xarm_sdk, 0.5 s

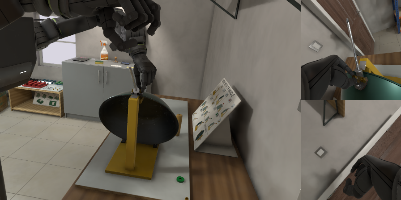R 601 -282 508, 64 0 -77, 77 0 64, 10, tips 14 23 90, 14 56 92, 5 36 62, -9 34 55, -18 33 50. L 534 99 318, 0 1 -100, -70 71 1, 0, tips 13 -30 104, 13 -49 106, 5 -37 58, -8 -34 52, -18 -33 46. Base. Camera 661 -631 538, -12 94 -33, 99 15 8
right.set_servo_cartesian([601.2, -281.9, 508.0, 140.3, -0.1, 89.9])
right.set_gripper_position(106)
right.move_thumb(14.2, 23.4, 90.2)
right.move_index(14.3, 56.1, 92.1)
right.move_middle(5.2, 36.2, 61.8)
right.move_ring(-8.6, 34.0, 55.4)
right.move_little(-17.7, 32.5, 50.0)
left.set_servo_cartesian([534.3, 99.1, 317.9, 179.7, 0.2, -135.5])
left.set_gripper_position(2)
left.move_thumb(12.6, -30.4, 104.2)
left.move_index(13.1, -49.3, 105.8)
left.move_middle(5.2, -37.0, 57.7)
left.move_ring(-8.1, -34.0, 51.6)
left.move_little(-17.6, -33.4, 46.1)
base.move(0.0, 0.0, 0.0)

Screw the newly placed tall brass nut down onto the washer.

right.set_servo_cartesian([601.4, -281.7, 508.0, 140.3, 0.0, 89.9])
right.move_thumb(14.3, 23.5, 90.2)
right.move_index(14.2, 56.0, 92.1)
right.move_middle(5.2, 36.1, 61.2)
right.move_ring(-8.7, 34.1, 54.9)
right.move_little(-18.1, 32.7, 49.3)
left.set_servo_cartesian([534.0, 99.4, 317.2, 180.3, -0.1, -148.1])
left.set_gripper_position(0)
left.move_thumb(13.2, -35.6, 102.7)
left.move_index(14.1, -42.6, 103.9)
left.move_middle(5.1, -36.9, 57.4)
left.move_ring(-8.1, -34.8, 50.8)
left.move_little(-17.2, -33.4, 45.9)
